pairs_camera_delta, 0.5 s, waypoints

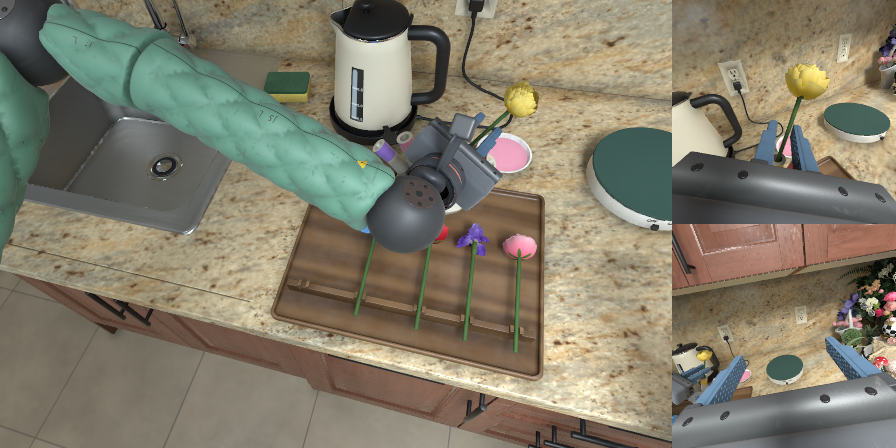R 437 53 261, 35 -77 54, 93 22 -29, 110. L 207 -132 590, 62 -58 53, 72 68 -9, 20. Camera 631, -7 -53 -84

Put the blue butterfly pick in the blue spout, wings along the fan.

R: position x=+0 y=+0 z=+0 | L: position x=-101 y=+81 z=-18 rotation rx=-30.4 ry=+8.2 rz=+0.5
